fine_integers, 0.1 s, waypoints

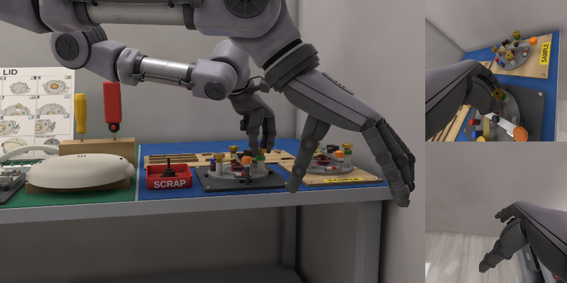R 622 -8 113, 0 0 -100, 100 0 0, 96, tips 15 -12 123, 26 105 124, 5 106 125, -16 106 122, -40 102 103. L 432 449 66, 1 -1 -100, -31 -95 1, 28, tips 15 -25 125, 22 -69 126, 5 -68 125, -11 -40 66, -27 -38 59. Base. Camera 627 -523 253, -30 94 -17, 95 30 -1
62229,-829,11291,22209,22210,-2,9600,1501,-1204,12307,2592,10542,12444,500,10633,12532,-1610,10618,12174,-3972,10202,10319,43202,44881,6591,30950,-4994,140,2832,1504,-2516,12469,2243,-6901,12587,500,-6796,12489,-1132,-4026,6612,-2710,-3785,5923,0,0,0

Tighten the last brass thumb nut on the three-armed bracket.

62242,-835,11301,22212,22216,-1,9600,1499,-1201,12307,2592,10539,12445,500,10631,12533,-1610,10615,12175,-3972,10200,10320,43270,44899,6628,30403,7981,104,2932,1438,-2373,12470,2206,-6909,12584,500,-6725,12484,-1141,-4026,6559,-2737,-3779,5932,31,33,-8
